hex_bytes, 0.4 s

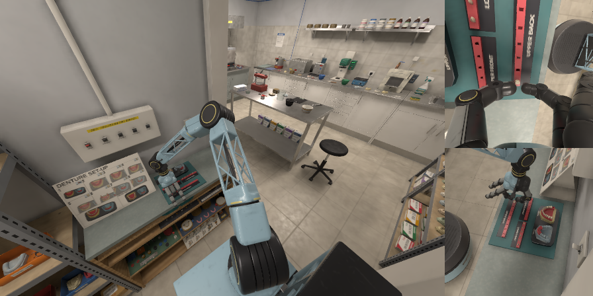R -340 875 593, 11 99 -8, 62 -13 -77, 8, tips 0 -17 158, 30 122 159, 0 14 160, -30 125 157. Camera 914, 0 64 77, 100 0 0

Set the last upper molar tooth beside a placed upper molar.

8047FB8087FB7F781EF3D800800800800800800800800800800800800
